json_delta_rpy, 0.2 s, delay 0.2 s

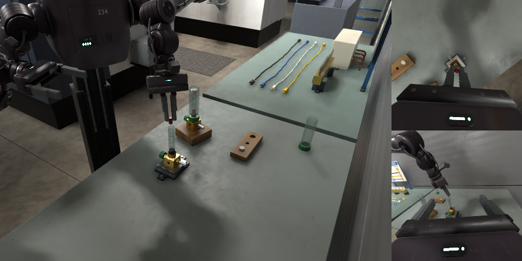R 438 -182 300, 74 66 -9, 66 -75 -5, 110. L 582 41 198, 31 -10 -95, -33 -94 0, 11. Base. Camera 1200 -312 628, -67 49 -56, 57 82 2

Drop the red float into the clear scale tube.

{"left": {"position": {"x": 0.0, "y": 1.0, "z": -6.7}, "grip": 0.00}}
